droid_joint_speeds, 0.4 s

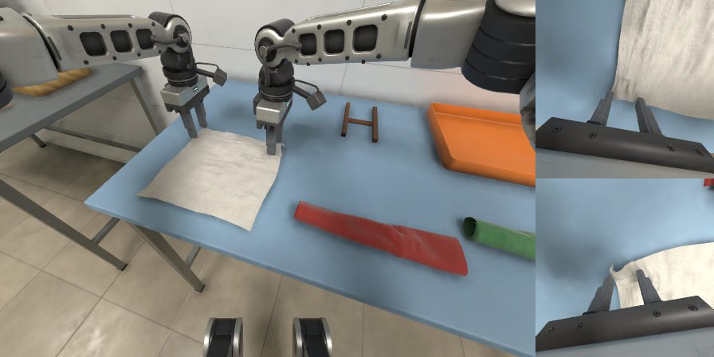R joints 105 7 -113 69 -68 77 -16, 512 -17 26, 0 0 -100, -95 31 0, 41. L joints 100 23 -109 59 -74 82 -76, 577 184 25, 0 0 -100, -95 32 0, 40. Torso joints 254. Base. Head 0 49. Camera 118 0 344, 66 0 -75, 0 -100 0

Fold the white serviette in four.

[0.00, -0.03, 0.01, -0.07, 0.02, 0.06, -0.04, 0.58, 0.00, -0.03, 0.01, -0.06, 0.01, 0.03, 0.00, 0.58, 0.000, 0.000, 0.000, 0.000, 0.00, 0.00]
